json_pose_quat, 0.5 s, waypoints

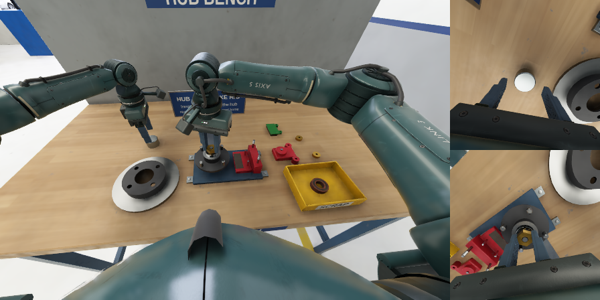R 429 6 99, 1 0 -100, 35 94 0, 26. L 566 238 59, 0 1 -100, -98 -19 0, 68. Base. Head -5 46. Camera 109 -7 416, 69 -6 -72, -9 -100 0
{"right": {"position": [0.429, 0.006, 0.099], "rotation": [0.006, 0.178, 0.984, 0.000], "gripper": 0.026}, "left": {"position": [0.566, 0.238, 0.059], "rotation": [0.001, -0.772, 0.636, 0.003], "gripper": 0.068}, "base": [0.000, 0.000, 0.000], "head": [-0.089, 0.803]}

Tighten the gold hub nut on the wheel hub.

{"right": {"position": [0.430, 0.004, 0.099], "rotation": [0.003, 0.658, 0.753, 0.002], "gripper": 0.015}}
